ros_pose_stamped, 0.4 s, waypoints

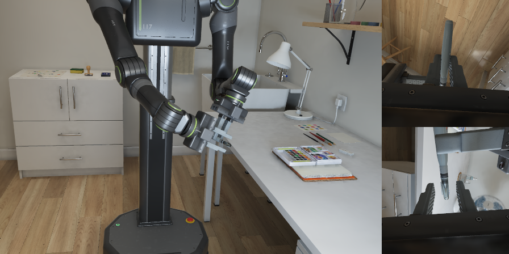R 534 146 190, -19 87 -46, -19 42 89, 34. L 468 140 185, 19 -42 -89, -19 87 -46, 13. Camera 1510 -163 562, -93 19 -31, 19 98 5
right_pose: {position: {x: 0.5343, y: 0.1457, z: 0.1899}, orientation: {x: 0.133, y: -0.843, z: -0.520, w: 0.033}}
right_gripper: {position: 0.0340}
left_pose: {position: {x: 0.4682, y: 0.1403, z: 0.1853}, orientation: {x: -0.117, y: 0.964, z: -0.228, w: 0.073}}
left_gripper: {position: 0.0129}

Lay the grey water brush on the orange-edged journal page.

right_pose: {position: {x: 0.5346, y: 0.1498, z: 0.1876}, orientation: {x: 0.133, y: -0.843, z: -0.520, w: 0.032}}
right_gripper: {position: 0.0000}
left_pose: {position: {x: 0.4683, y: 0.1401, z: 0.1852}, orientation: {x: -0.117, y: 0.964, z: -0.228, w: 0.073}}
left_gripper: {position: 0.0032}
